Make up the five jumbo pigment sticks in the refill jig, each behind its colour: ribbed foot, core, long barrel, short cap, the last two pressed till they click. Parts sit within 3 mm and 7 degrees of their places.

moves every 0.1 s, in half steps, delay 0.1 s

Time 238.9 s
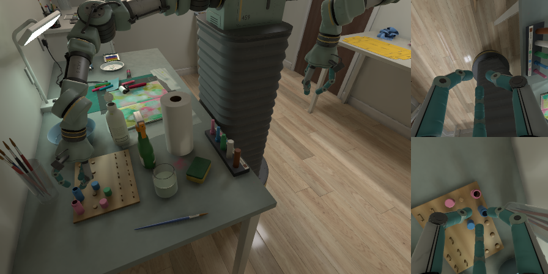C540 R400632362481595474413496549032t500476646i521512647m479512647e418539437 L589589429500600501421501439028t500522647i519489647m481489646e647515464

hold
hold
hold
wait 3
R504496505500498500500
hold
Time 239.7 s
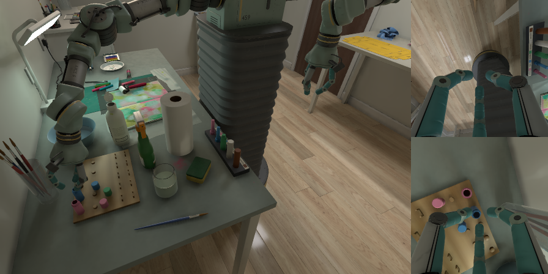C540 R396634362481595474413496549032t500476646i521512647m479512647e419541437 L589589429500600501421501439028t500522647i519489647m481489646e647515464

hold
hold
R502510504
R501524506502502501500
R502536504
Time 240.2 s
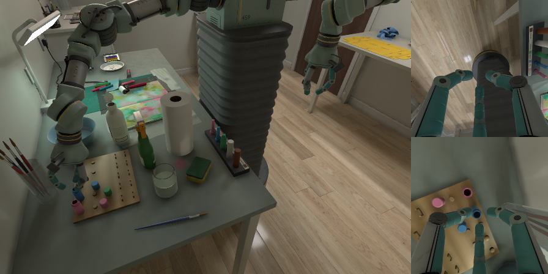C540 R396636363481595474412496548032t500476646i521512647m479512647e419541437 L589589429500600501421501439028t500522647i519489647m481489646e647515464

R503536502
R502530504
R502522504
hold
R502502504
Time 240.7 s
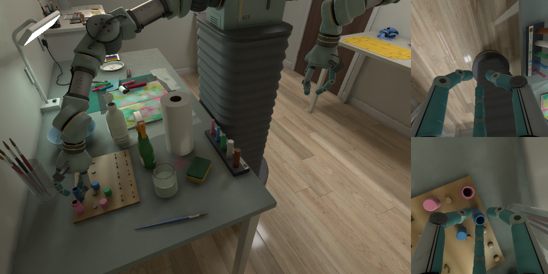C540 R396644363480595475413495548032t500476646i521512647m479512647e422546434 L589589429500600501421501439028t500522647i519489647m481489646e647515464

hold
Rt500503500i496498500m504498500
Rt500504500i495497500m505497500
Rt500504501m505497500
Rt500504501i495497500m505497500
Rt500505500i495497500m505497500
